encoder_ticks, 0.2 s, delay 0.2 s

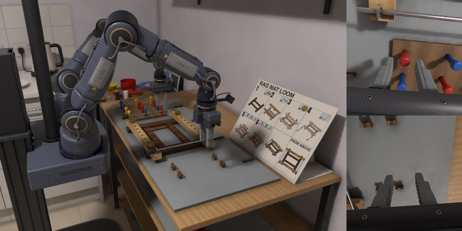R joints 17 24 -2 93 -22 58 -7, 460 -379 154, 0 0 -100, 0 -100 0, 35. L joints 17 45 24 86 -43 60 -65, 534 232 83, 0 -1 -100, -100 0 0, 35. Torso joints 514. Base. Camera -33 -1215 645, 37 85 -38, 91 -41 -1
2236,2323,2028,3104,1800,2710,1965,35,2244,2562,2316,3029,1556,2725,1310,35,514,0,0,2048

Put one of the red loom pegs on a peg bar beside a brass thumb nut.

2236,2323,2028,3104,1800,2710,1965,35,2245,2581,2305,3035,1544,2701,1318,13,514,0,0,2048
